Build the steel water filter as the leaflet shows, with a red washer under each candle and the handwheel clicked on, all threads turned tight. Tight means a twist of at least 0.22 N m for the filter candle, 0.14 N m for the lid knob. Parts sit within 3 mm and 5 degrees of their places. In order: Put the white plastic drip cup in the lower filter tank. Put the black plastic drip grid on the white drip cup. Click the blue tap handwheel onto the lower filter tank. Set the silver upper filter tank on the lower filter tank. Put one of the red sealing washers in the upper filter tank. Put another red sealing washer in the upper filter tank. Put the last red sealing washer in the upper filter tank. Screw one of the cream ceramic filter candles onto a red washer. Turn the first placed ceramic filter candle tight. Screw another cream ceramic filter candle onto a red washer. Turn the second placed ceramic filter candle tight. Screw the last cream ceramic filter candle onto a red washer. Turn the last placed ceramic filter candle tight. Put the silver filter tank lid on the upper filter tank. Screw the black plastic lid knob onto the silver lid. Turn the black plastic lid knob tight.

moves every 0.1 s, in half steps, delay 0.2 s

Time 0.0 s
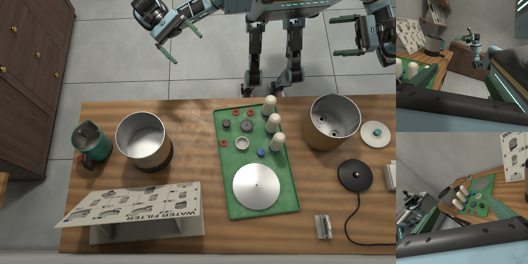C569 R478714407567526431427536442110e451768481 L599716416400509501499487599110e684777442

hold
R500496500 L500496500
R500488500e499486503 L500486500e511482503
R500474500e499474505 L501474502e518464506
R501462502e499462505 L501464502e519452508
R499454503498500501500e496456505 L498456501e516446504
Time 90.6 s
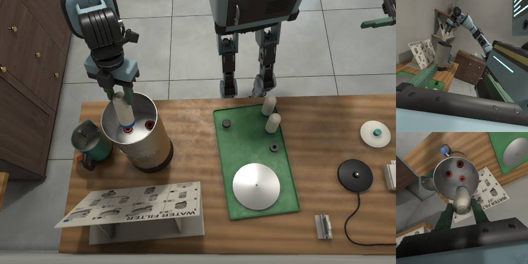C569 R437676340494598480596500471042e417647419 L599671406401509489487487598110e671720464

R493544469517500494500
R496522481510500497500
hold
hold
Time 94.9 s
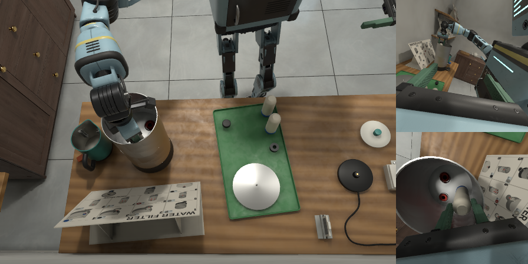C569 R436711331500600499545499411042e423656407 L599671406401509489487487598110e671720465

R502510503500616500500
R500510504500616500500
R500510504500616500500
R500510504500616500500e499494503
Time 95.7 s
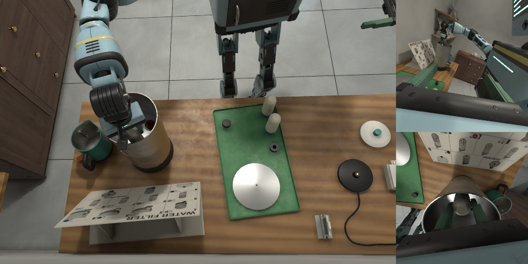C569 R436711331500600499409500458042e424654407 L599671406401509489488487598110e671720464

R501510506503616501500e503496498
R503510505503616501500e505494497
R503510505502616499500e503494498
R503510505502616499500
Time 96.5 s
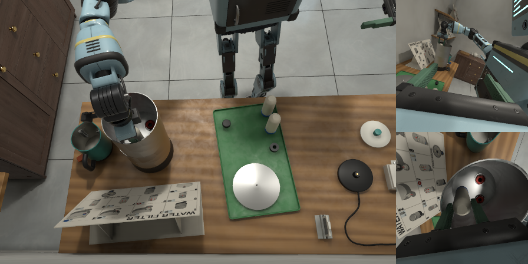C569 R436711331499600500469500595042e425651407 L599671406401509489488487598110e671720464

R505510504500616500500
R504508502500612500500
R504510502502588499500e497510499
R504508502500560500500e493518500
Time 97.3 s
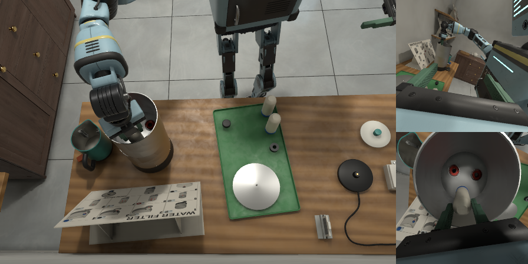C569 R436711331500600500584500554042e425653407 L599671406401509489487487598110e671720464

hold
R500500500502496499500
R500488500502474499500
R502474499500448500500
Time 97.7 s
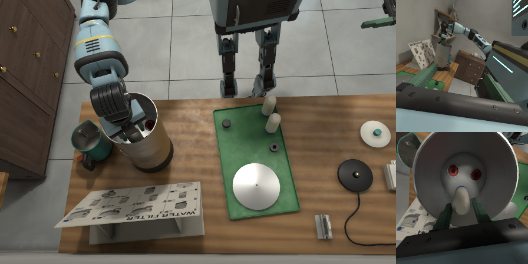C569 R437711331500600500585500553047e424653407 L599671406401509489487487598110e671720464

R502478499500422500500
R500492500500402500500
R500502500500394500500
R500502500500394500500
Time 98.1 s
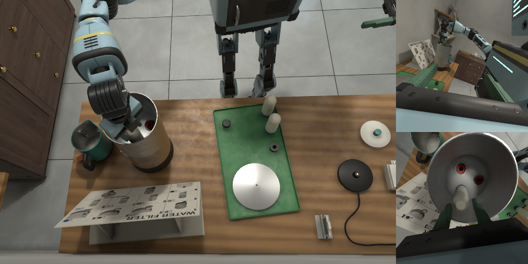C569 R437707331500600500553500585047e425653407 L599671406401509489488487598110e671720464

R498502501503392501500
R500500500502392499500e502500499
R502500499500392500500
R500500500500392500500
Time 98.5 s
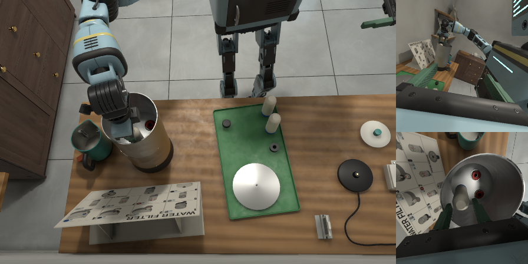C569 R436707332500600501486499599047e424654407 L599671406401509489488487598110e671720464

R498502501500392500500
R499500498500394500500
R500502500502394499500
R500502500502392499500e502500499
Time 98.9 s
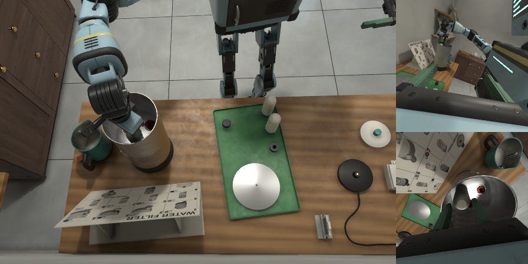C569 R436707332500600500413500550047e424655407 L599671406401509489488487598110e671720464

R500500500500392500500
R502498499500392500500
R500502500500392500500
R499502498500392500500
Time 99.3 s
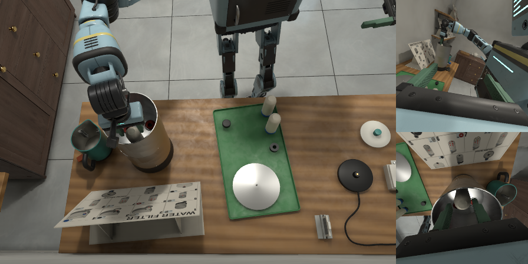C569 R437707332500600500404500473047e424656407 L599671406401509489487487598110e671720464

R500506500502392499500
R500514500502398499500e500504500
R500514500500428500500
R500510500500464500460
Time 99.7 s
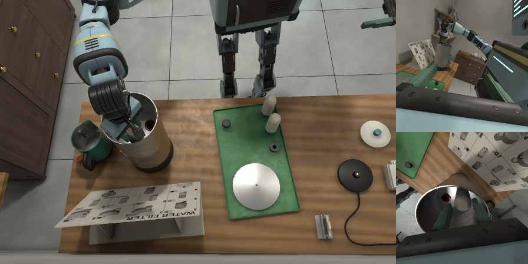C569 R437708331500600500453500412047e423658407 L599671406401509489488487598110e671720464

R500508500500488500460
R501504502502498499460
hold
hold
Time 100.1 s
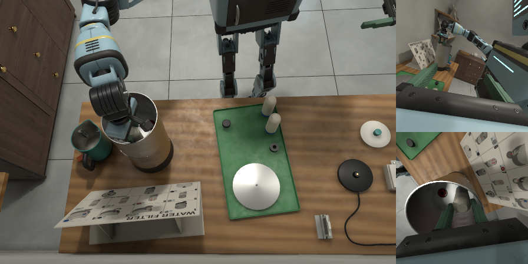C569 R436709331500600499477499403040e423658407 L599671406401509489488487598110e671720465

hold
R501510502500518500500
R501514502500540500500
R501514502500570500500
R501516502500596500500
R502516503500608500500e497498502
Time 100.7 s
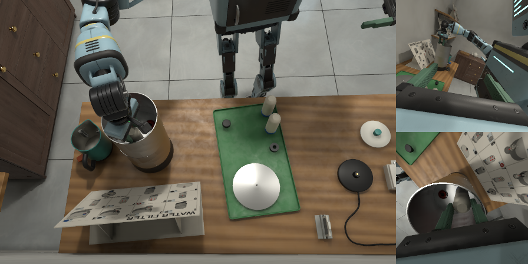C569 R436709331500600499468499405040e423658407 L599671406401509489488487598110e671720465

R502516503500608500500e498496504
R502516503500608500500e498498501
R502516503500610500500
R503516505503610501500
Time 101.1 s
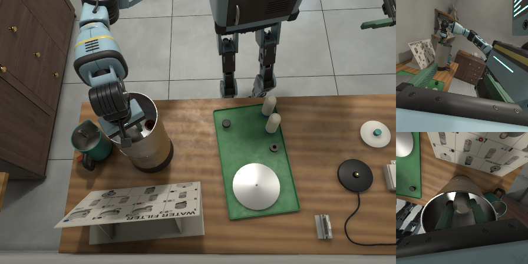C569 R436709331500600499415500447040e423657407 L599671406401509489488487598110e671721464

R503516505503608501500
R503516505502608499500
R503516505502610499500
R505516504503610498500e503496501
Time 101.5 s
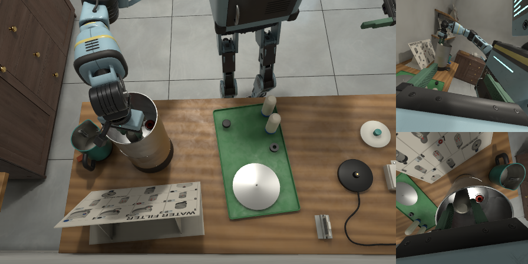C569 R436709331499600499405500533040e423657407 L599671406401509489488487598110e671720464

R505516504502608496500e502494499
R505516504501608497500e500498500
R507516503501610497500e498502501
R507516503501610497500e498500501
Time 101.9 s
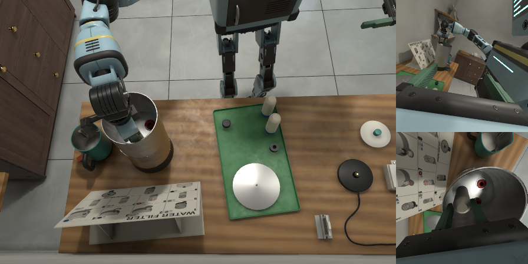C569 R436709331499600500457500590040e424655407 L599671406401509489488487598110e671720464

R507516503499608498500e497502499
R505516501499608498500e498498504
R505516501499606498500
R505516501500584500500
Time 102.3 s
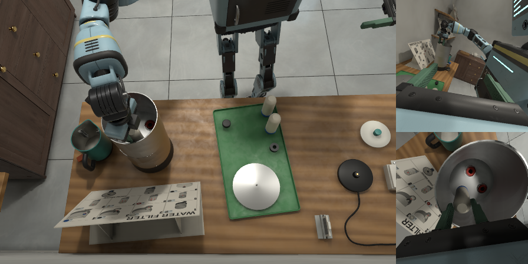C569 R436709331500600500525500597040e424654407 L599671406401509489488487598110e671720464

R505514501500556500500
R503510501500528500500
R503506501500510500510
R504504500501504502507
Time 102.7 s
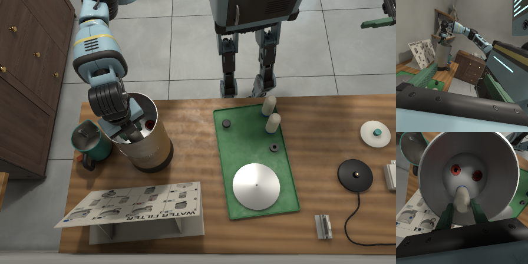C569 R436709331501600500582500557040e424653407 L599671406401509489488487598110e671720464

hold
hold
R498498501500496500500
R500490500500472500500
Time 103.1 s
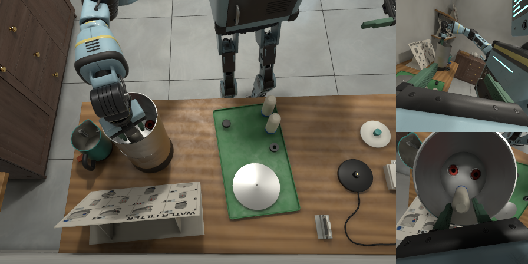C569 R437710331500600500584500554047e425653407 L599671406401509489487487598110e671720464

R500482500500444500500
R500486500502416499500
R500496500502396499500
R500502500500388500500
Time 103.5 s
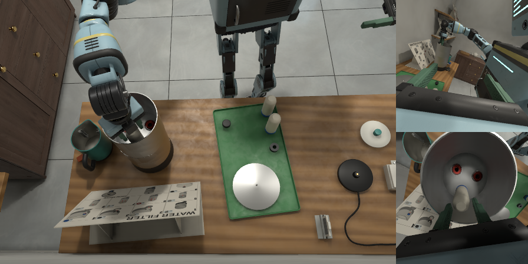C569 R437708331500600500571500570047e424653407 L599671406401509489487487598110e671720464

R500502500500388500500e498502501
R500500500502388499500
R502500499502386499500
R500502500500386500500
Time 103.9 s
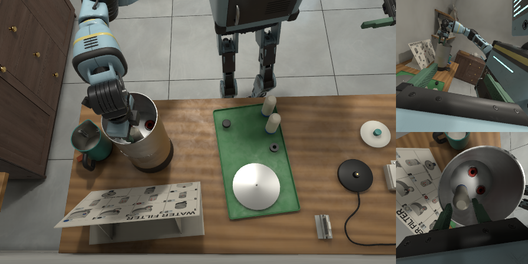C569 R436707331500600500510500599047e424654407 L599671406401509489487487598110e671720464

R498502501500386500500
R500502500500386500500e498500501
R502502499500386500500
R502500499500386500500
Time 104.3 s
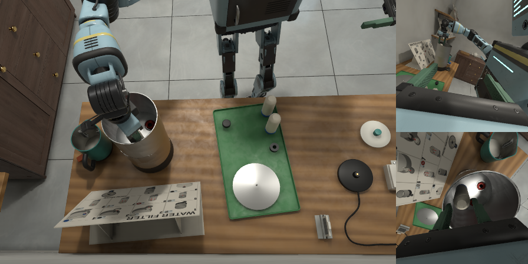C569 R436707331500600500432500574047e424656407 L599671406401509489488487598110e671720464

R500500500502388499500
R498502501502388499500
R500502500500386500500e498502501
R500508500500386500500
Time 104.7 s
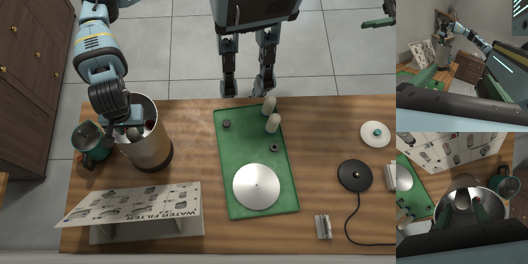C569 R437707331500600500401500488047e423656407 L599671406401509489488487598110e671720464

R500514500500394500500
R500516500500428500500
R499510498500466500460
R500504500500488500460
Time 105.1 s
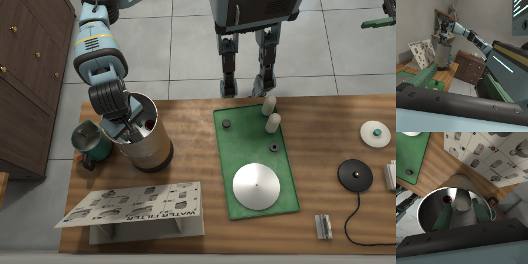C569 R437708332500600500435500424047e423658407 L599671406401509489487487598110e671720464

R500502500500498500460
R501502502502500499490
R502500503502500499490
R502500503500500500490
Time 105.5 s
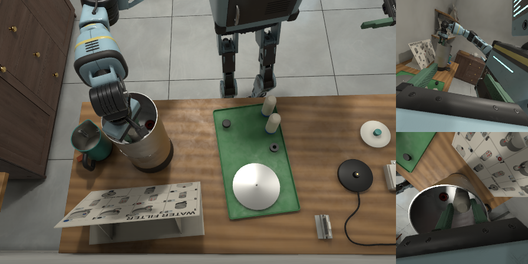C569 R436710331500600499456499410040e423658407 L599671406401509489487487598110e671720464

hold
hold
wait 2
R501506502502520499500
R501512502502542499500
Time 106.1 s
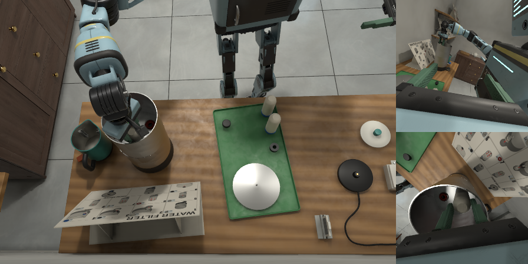C569 R436710331500600499456499410040e423658407 L599671406401509489488487598110e671720464

R502512503500568500500e501496497
R502512503500592500500e500494500
R502512503500604500500e498498501
R502512503500608500500
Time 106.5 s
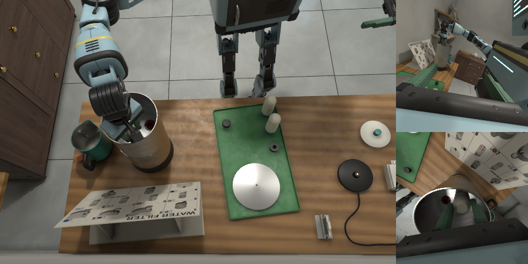C569 R436710331500600499439499421040e423658407 L599671406401509489488487598110e671720464

R502512503503608501500
R502512503503606501500
R502512503502606499500
R502512503502608499500e501494502
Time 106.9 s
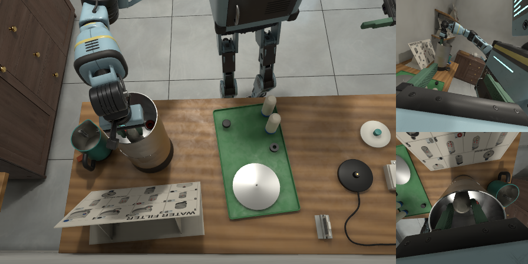C569 R436710331500600499401500485040e423657407 L599671406401509489488487598110e671720464

R504512502502608499500
R504512502502606499500
R504512502502606499500
R505512504500608500500
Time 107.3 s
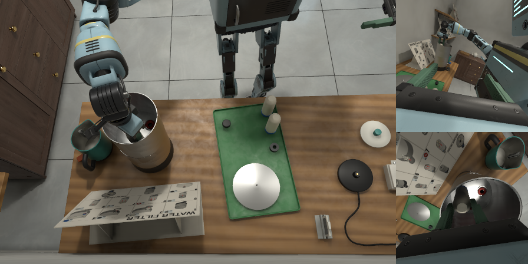C569 R436710331499600500425500567040e424656407 L599671406401509489488487598110e671720464

R504512502500608500500
R504512502499606498500e499494503
R504512502499606498500
R504512502499602498500
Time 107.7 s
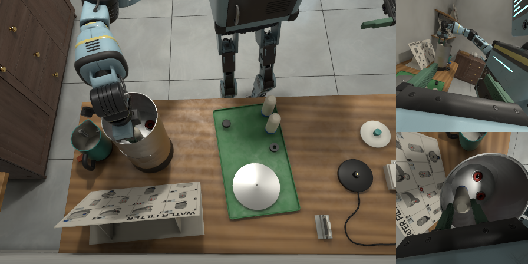C569 R436710331499600500494500600040e424656406 L599671406401509489488487598110e671720464

R504512502500576500500
R504512502500544500500
R504512502500526500500
R504512502500520500500
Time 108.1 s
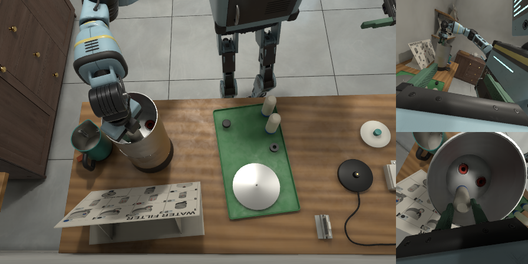C569 R436710331500600500559500581040e424654407 L599671406401509489488487598110e671720464

R504512502500514500500
hold
hold
R504506502502504499500
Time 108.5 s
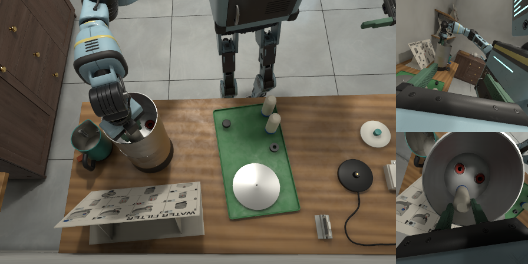C569 R436710331500600500568500573040e424654407 L599671406401509489488487598110e671720464

R504502502502502499510
R504500502502502499507
hold
hold
hold
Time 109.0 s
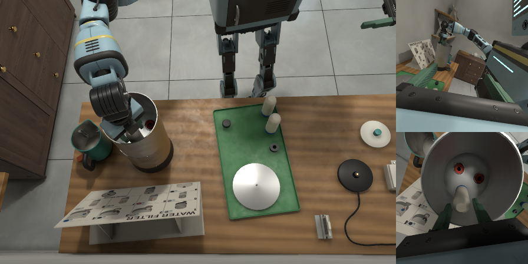C569 R437710331500600500568500573047e424654407 L599671406401509489488487598110e671720464

hold
hold
R500502500
hold
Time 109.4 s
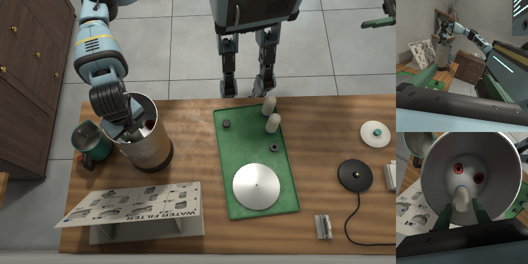C569 R437710331500600500569500572047e424654407 L599671406401509489487487598110e671720464

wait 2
R499474498
R499446498500498500500
R512434500497490499500
R527444502497480499500
R559464504492456498500e503478505
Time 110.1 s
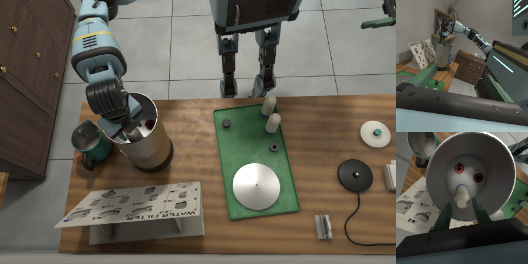C569 R436706331501600500569500573047e425652407 L599671406401509489488487598110e671720464

R590486506486432497503
R611498510485416498500
R622502513481408500500
R626510515480406502500
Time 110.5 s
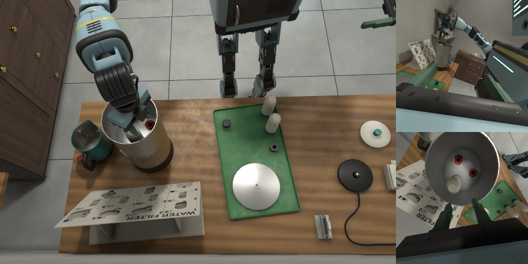C569 R448696332503600494543504590048e425648408 L599671406401509489488487598110e671720464

R622518517483404506500
R618528522485404509500e524498478
R613540525486404511500e529498475
R611550529488406514503
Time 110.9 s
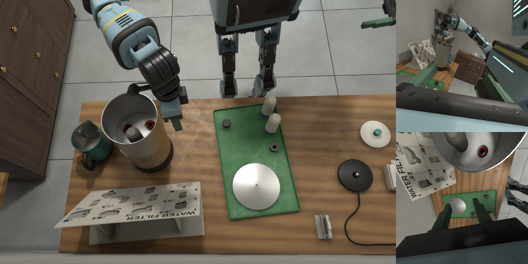C569 R472697335507599485483516597050e427649406 L599671406401509489488487598110e671720464

R606560532490406515500
R601564532493404516500
R599566532494404518500e557512459
R597566533494406518500e566512458
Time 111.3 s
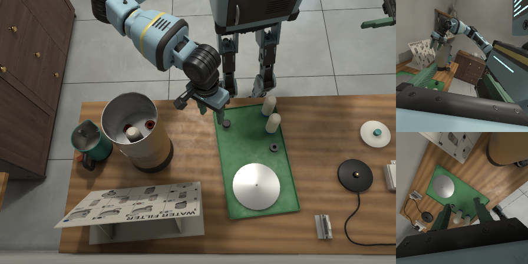C569 R499708341510598481417518553053e435649400 L599671406401509489488487598110e671720465

R592568533497404518500e570520458
R589568531501404518503e576526459
R586570530504404519500e584532461
R586568530505404516500e585536467
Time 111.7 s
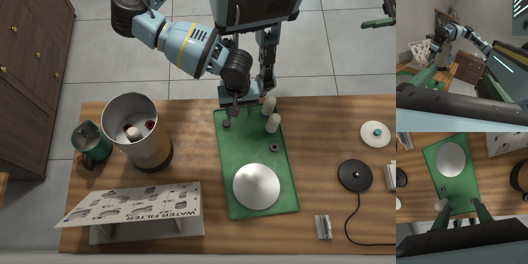C569 R520722348508598484402506484053e449653391 L599671406401509489488487598110e671720464

R586568530507404512500e587542471
R583566529509404511500e589546477
R578564528508410509500e586548483
R560548522506430506500e568538492
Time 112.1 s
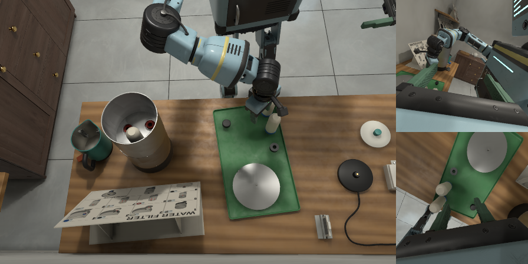C569 R539737354504600493437497423056e468660384 L599671406401509489488487598110e671720464

R540534516507452503500e547528497
R520516506503474501500
hold
R498502501500500500500
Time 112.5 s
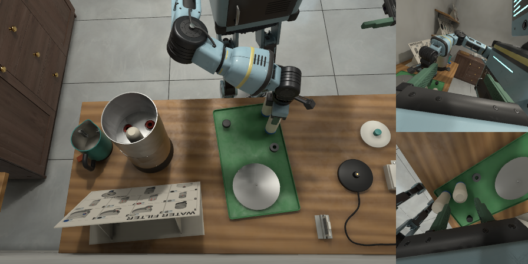C569 R552748359500600500485500401056e483669381 L599671406401509489488487598110e671720464

hold
hold
hold
hold
R502520499
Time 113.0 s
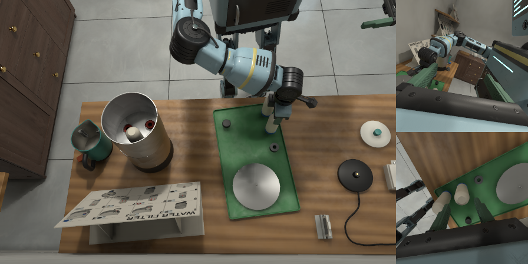C569 R553748360500600500489500401056e484669381 L599671406401509489488487598110e671720464

R503542498
R504548500
R502540499
R500524500
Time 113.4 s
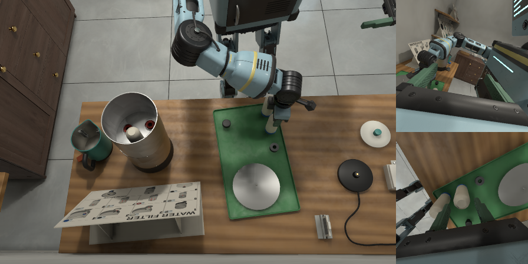C569 R553753359500600500489500401056e485672381 L599671406401509489487487598110e671720464

hold
hold
R500498500500502500460
R500500500500502500460
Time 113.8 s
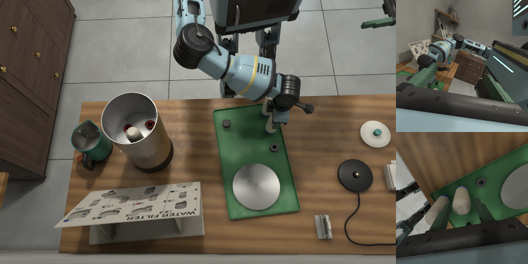C569 R553758359500600500489500401056e486675381 L599671406401509489488487598110e671720464

R500500500500500500460
R500500500500500500460
R500500500500500500490
R500500500500500500490
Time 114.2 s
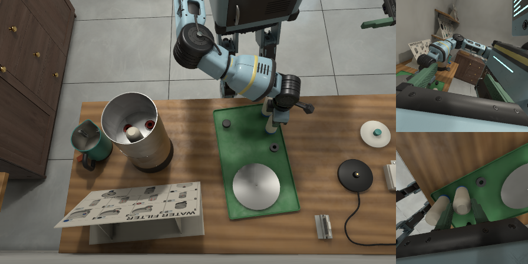C569 R553758359500600500488500401042e486675381 L599671406401509489488487598110e671720464

R500500500500500500490
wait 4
R499474498
R492446498497500499500
R471422494487500498500
R447412490478500499500
R428406485471498499500
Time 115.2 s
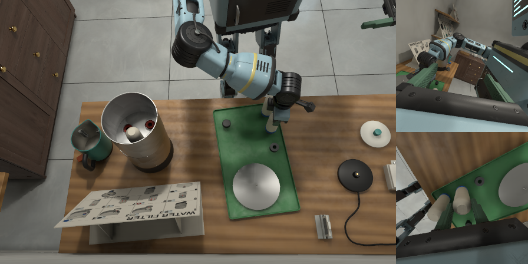C569 R553755359500600500488500401042e484672381 L599671406401509489488487598110e671720464

R418408484469496500500
R414410484470488504500e410430533
R414408484473478509500e414436540
R412408485479466515500e415448544
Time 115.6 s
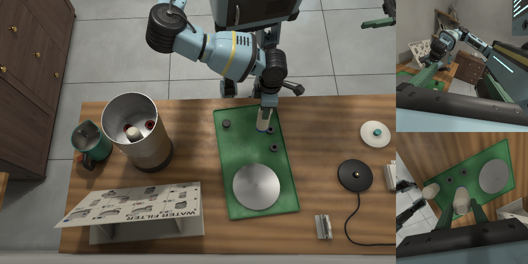C569 R538733356502598479489479403042e466657384 L599671406401509489488487598110e671720464

R410410486484456519500e416458551
R408414487488446526500e420466553
R408410487489440532500e425470557
R407416489491438536500e429482557
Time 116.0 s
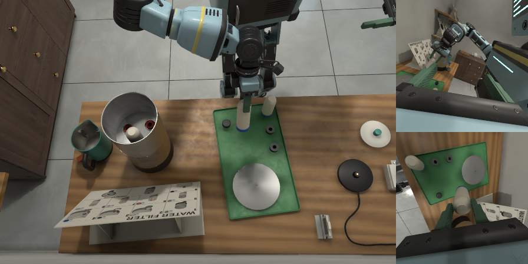C569 R519714353500593463515463408042e448646394 L599671406401509489488487598110e671720464

R408410487492438537500e433486559
R407412489493440539500e441492557
R407410489493440539500e445496556
R405416490498442539500e446506554
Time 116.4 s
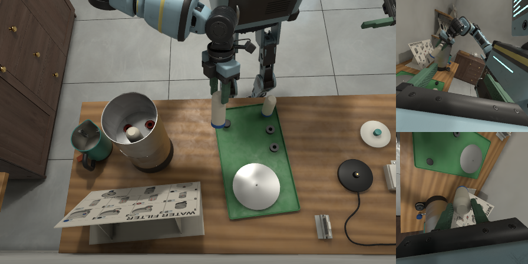C569 R499695351496589455562467429042e432641406 L599671406401509489487487598110e671720464

R402420492499444538500e451512551
R395434496506448534500e456514547
R387450503516456530500e462520542
R383468512523462523500e467526534
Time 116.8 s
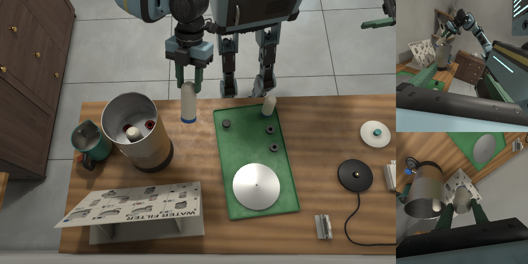C569 R479677349493586450592487464042e420642418 L599671406401509489487487598110e671720464

R385484515528468516500e473526528
R398498513530476510500e482520516
R420512506529480506500e491510505
R452538494529488501500e504506491
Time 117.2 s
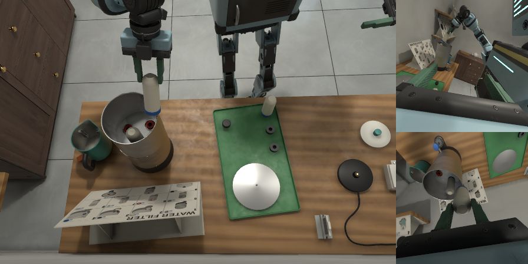C569 R457670351491591459599505490042e412647426 L599671406401509489487487598110e671720465

R481562481528496497500e512504477
R498578473528498492500e519504465
R504580472527500491500
R505566478522500494500
